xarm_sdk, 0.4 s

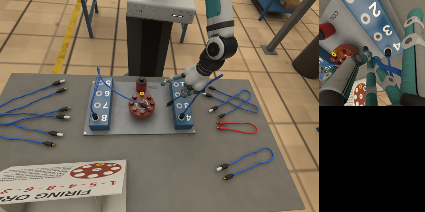R 550 171 971, -2 -21 -98, 100 6 -4, 2, tips 0 -12 150, 97 -31 142, 5 6 151, -5 3 150, -91 -30 145. Base. Camera 988 10 1537, -54 9 -84, -2 99 12
arm.set_servo_cartesian([549.8, 170.8, 970.7, -177.7, 12.2, 94.2])
arm.set_gripper_position(10)
arm.move_thumb(0.0, -12.1, 150.3)
arm.move_index(96.5, -31.4, 142.3)
arm.move_middle(5.3, 6.1, 150.8)
arm.move_ring(-5.4, 3.4, 150.0)
arm.move_little(-90.8, -29.7, 144.5)
base.move(0.0, 0.0, 0.0)

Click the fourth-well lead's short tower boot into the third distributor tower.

arm.set_servo_cartesian([554.1, 127.7, 1019.7, -171.3, -0.4, 93.3])
arm.set_gripper_position(0)
arm.move_thumb(0.0, 4.8, 141.1)
arm.move_index(99.4, -32.2, 140.4)
arm.move_middle(-4.4, -5.3, 144.4)
arm.move_ring(3.5, -4.6, 144.2)
arm.move_little(-90.0, -29.5, 145.0)
base.move(0.0, -0.1, 0.0)
